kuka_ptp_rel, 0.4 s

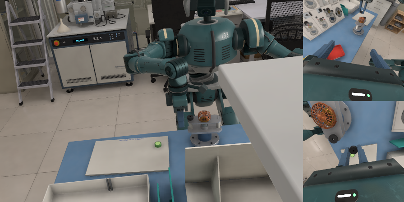R joints 99 30 -85 63 -87 102 -54, 580 -222 129, 0 1 -100, 100 -4 -1, 24. L joints 41 47 -5 110 -78 85 -29, 463 206 205, 32 -83 -46, -94 -34 -4, 110. Torso joints 315. Camera 1476 -317 719, -88 0 -48, 6 99 -10

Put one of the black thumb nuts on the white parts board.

R: PTP_REL {A1 -4.17, A2 4.10, A3 -1.31, A4 -2.63, A5 -2.24, A6 -4.69, A7 33.01}
R: GRIP(20.1)
